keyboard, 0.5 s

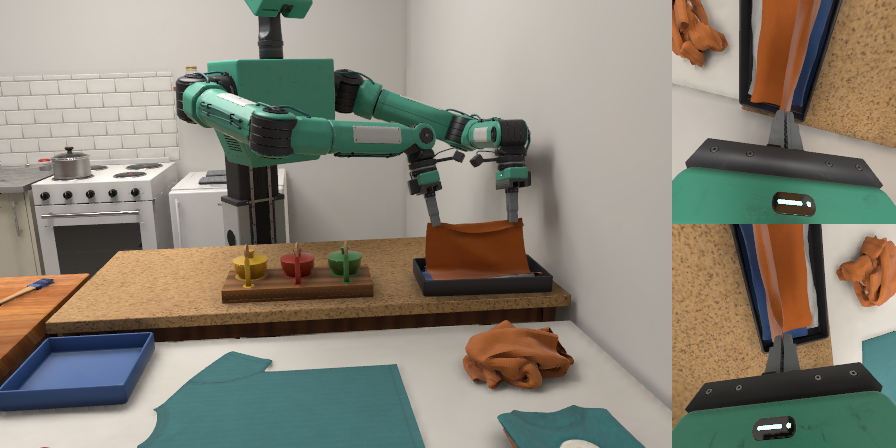R 235 358 1399, 19 95 -24, 2 -25 -97, 2. L 428 356 1407, 1 97 -25, -3 25 97, 2. Base. Camera 503, -1 25 97, 100 3 0

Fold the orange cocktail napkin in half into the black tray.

R> f24 s16 i1 x2 L> d1 f24 s16 i1 x2
